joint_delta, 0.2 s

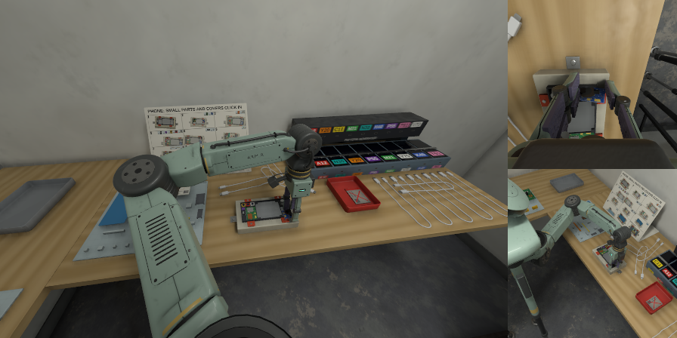R joints -33 100 81 115 -108 -95 6, 594 -187 53, -9 0 -100, -100 0 9, 39. Torso joints 596. Base. Camera 241 -12 518, 78 -11 -62, -14 -99 0

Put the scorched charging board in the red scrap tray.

R499504490498491492500496 B500500500
